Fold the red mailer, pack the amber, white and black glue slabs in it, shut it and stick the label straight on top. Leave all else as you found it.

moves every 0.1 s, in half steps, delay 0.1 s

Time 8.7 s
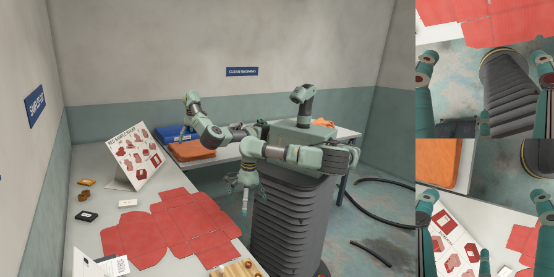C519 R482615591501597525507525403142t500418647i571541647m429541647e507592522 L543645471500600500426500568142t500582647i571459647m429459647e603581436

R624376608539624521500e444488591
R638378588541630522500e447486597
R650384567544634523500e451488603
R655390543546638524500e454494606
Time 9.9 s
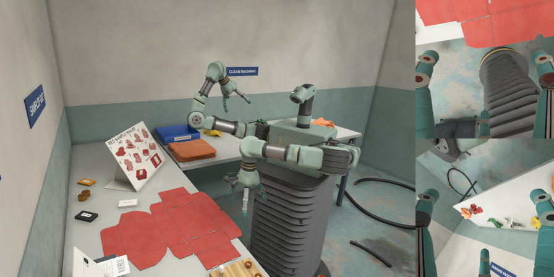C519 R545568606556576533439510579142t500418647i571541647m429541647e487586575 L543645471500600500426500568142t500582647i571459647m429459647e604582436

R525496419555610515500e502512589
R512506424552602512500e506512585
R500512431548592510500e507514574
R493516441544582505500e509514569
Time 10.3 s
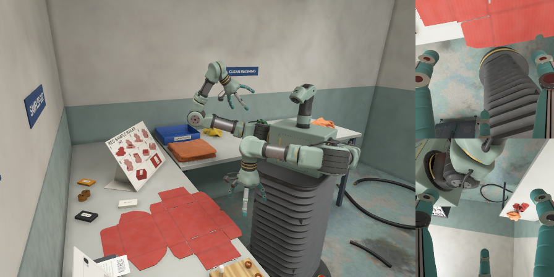C519 R551566591566573517501477597142t500418647i571541647m429541647e487587591 L543645471500600500426500568142t500582647i571459647m429459647e604582436

R488516450539570506500e508514557
R488516461534560503500e508514548
R488514470528548502500e508510539
R491512478521536503500
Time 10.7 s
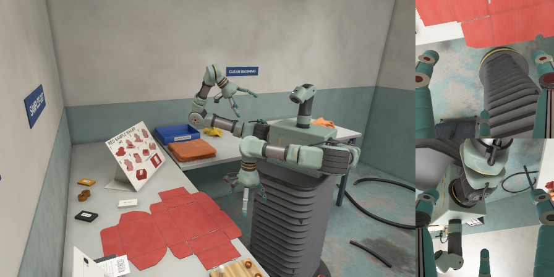C519 R549569582569572505541455579142t500418647i571541647m429541647e489589602 L543645471500600500426500568142t500582647i571459647m429459647e604581436

R493508486514524502500
hold
hold
R504498500500502500500
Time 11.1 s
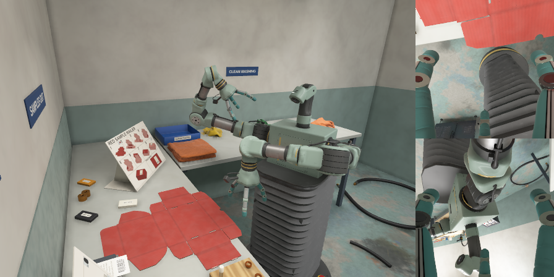C519 R547571579569573501554448566142t500418647i571541647m429541647e490590606 L543645471500600500426500568142t500582647i571459647m429459647e604581436

hold
hold
hold
hold
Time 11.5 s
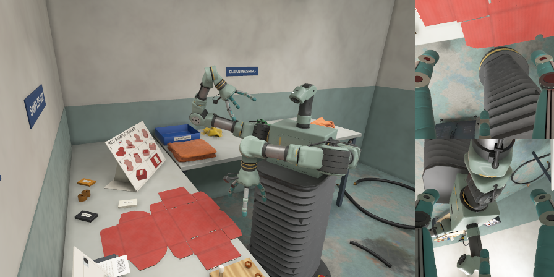C519 R546571579569572500555448565142t500418647i571541647m429541647e490590606 L543645471500600500426500568142t500582647i571459647m429459647e604581436

hold
R509496500
hold
R509496500
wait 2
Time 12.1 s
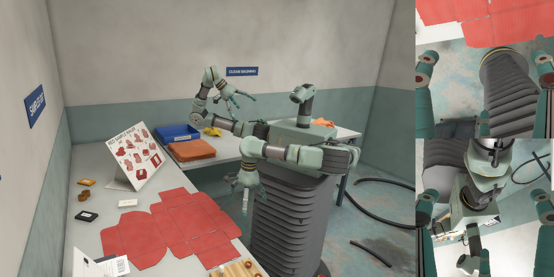C519 R547571579569572500555448565142t500418647i571541647m429541647e490590606 L543645471500600500426500568142t500582647i571459647m429459647e604581436

hold
R504490500 L502490501
R504476500e500480496 L502476501e497482501
R504458500e499462497 L502456501e497462501
R504444500e500448500 L504444500e497448501
R506444501e499448502 L504444500e497448501
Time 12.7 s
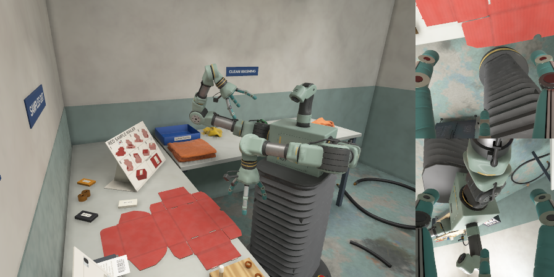C519 R547568579569572500555448565142t500418647i571541647m429541647e490587605 L543642471500600500426500568142t500582647i571459647m429459647e604579436

R504456500e499458502 L504456500e497458501
R504474500
hold
hold
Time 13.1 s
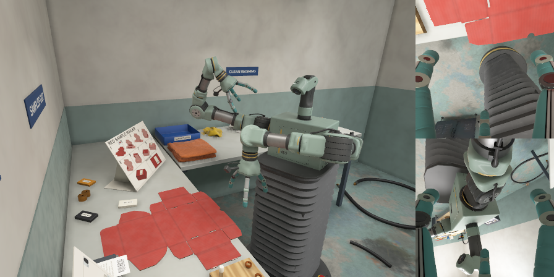C519 R547560579569573500555448566142t500418647i571541647m429541647e490579606 L543634471500600500426500568142t500582647i571459647m429459647e604571436

hold
hold
hold
B502500496
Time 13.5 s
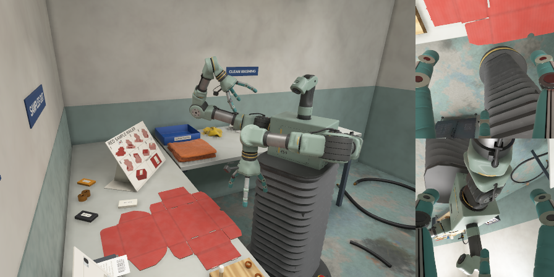C519 R547560579569572500555448565142t500418647i571541647m429541647e490579606 L543634471500600500426500568142t500582647i571459647m429459647e604571436

B506501485
B512502470
B518503456
B523503444
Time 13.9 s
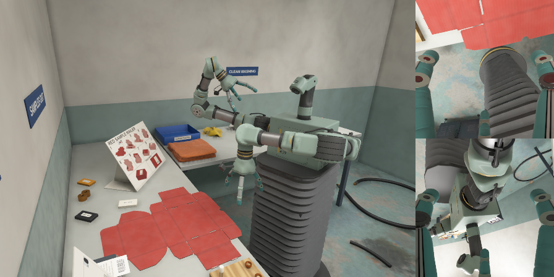C519 R547560581569573496559448562142t500418647i571541647m429541647e491579610 L536634473500600500431500572142t500582647i571459647m429459647e597571435

B527503435
B529503429
B530504426
B530504427
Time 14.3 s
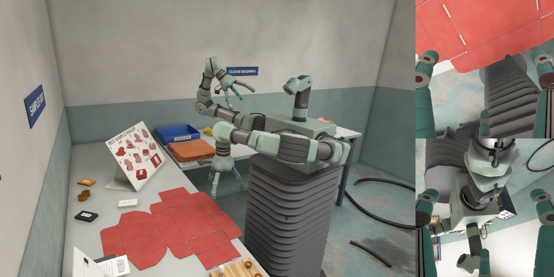C519 R547560585567572483569448549142t500418647i571541647m429541647e498579624 L515634482500600500446500584142t500582647i571459647m429459647e569571433

B528503431
B525503439
B521503449
B516502462
